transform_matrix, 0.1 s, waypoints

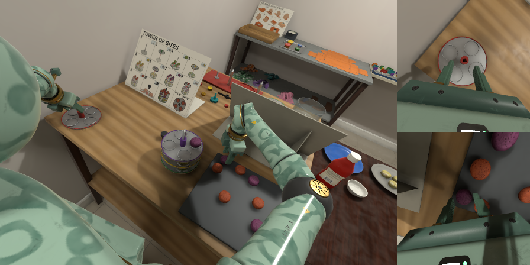R 592 -228 46, 0 0 -100, -91 -41 0, 45. L 513 414 67, 49 13 -86, 24 -97 -1, 46. Base. Camera 98 -188 605, 70 13 -70, 34 -93 16
right matrix: 0.413 -0.911 -0.004 0.592 -0.911 -0.413 -0.001 -0.228 -0.001 0.004 -1.000 0.046; gripper: 0.045
left matrix: 0.840 0.242 0.486 0.513 0.206 -0.970 0.128 0.414 0.502 -0.008 -0.865 0.067; gripper: 0.046
base: 0.000 0.000 0.000

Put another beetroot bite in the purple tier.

right matrix: 0.410 -0.912 -0.002 0.591 -0.912 -0.410 0.002 -0.228 -0.003 0.001 -1.000 0.037; gripper: 0.046
